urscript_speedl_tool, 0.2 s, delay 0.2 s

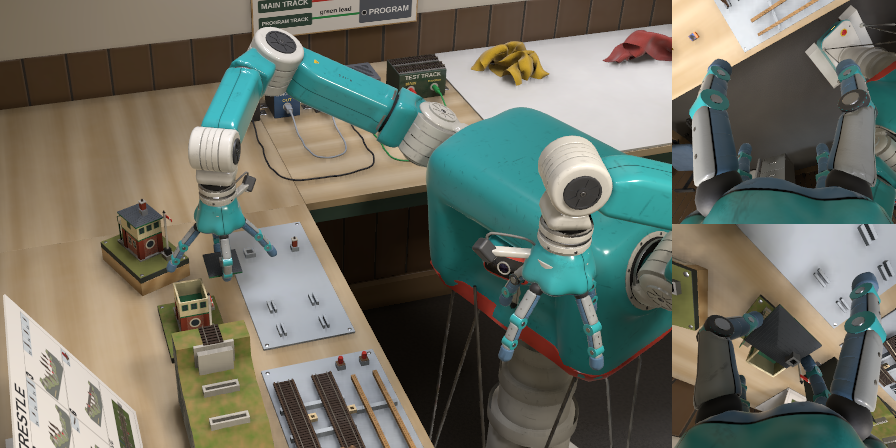R -181 1002 1385, 0 100 0, 27 0 -96, 62, tips 0 -38 123, 84 0 117, 0 38 123, -85 0 117. L 263 786 954, 0 100 0, -60 0 80, 126, tips 0 73 123, 73 0 123, 0 -73 123, -73 0 123. Base. Camera 1919, 0 56 83, 100 -1 0

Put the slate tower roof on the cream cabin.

speedl(in_tool([-0.091, 0.035, 0.051, -0.01, 0.01, -0.01]), a=5) # right
rq_move(158) # right
set_thumb([0.000, 0.000, 0.000]) # right
set_index([0.000, 0.000, 0.000]) # right
set_middle([0.000, 0.000, 0.000]) # right
set_ring([0.000, 0.000, 0.000]) # right
speedl(in_tool([0.002, 0.000, 0.001, 0.00, 0.00, 0.00]), a=5) # left
rq_move(0) # left
set_thumb([0.000, 0.000, 0.000]) # left
set_index([0.000, 0.000, 0.000]) # left
set_middle([0.000, 0.000, 0.000]) # left
set_ring([0.000, 0.000, 0.000]) # left
set_base([0.000, 0.000, 0.00])
